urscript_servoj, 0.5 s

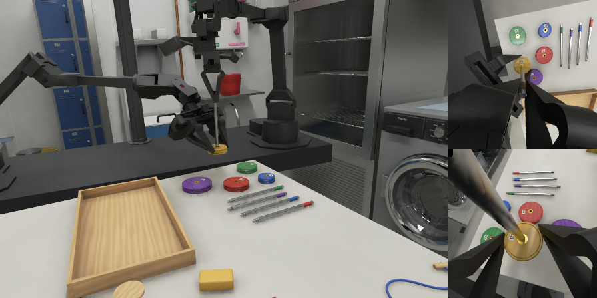R joints 77 50 47 -40 59 -117, 312 145 78, 63 31 -71, 47 -88 3, 47. L joints 53 9 80 -1 90 -56, 309 145 198, 2 0 -100, 95 -32 2, 7. Camera 1004 -85 294, -90 32 -29, 35 94 -5
servoj([1.3506, 0.8686, 0.8201, -0.6996, 1.0219, -2.0489]) # right
rq_move(75) # right
servoj([0.9271, 0.1587, 1.3942, -0.0186, 1.5734, -0.9731]) # left
rq_move(228) # left

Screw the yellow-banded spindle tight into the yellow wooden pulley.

servoj([1.3451, 0.8685, 0.8200, -0.6995, 1.0219, -2.0437]) # right
rq_move(94) # right
servoj([0.9271, 0.1587, 1.3948, -0.0266, 1.5616, -2.1001]) # left
rq_move(246) # left
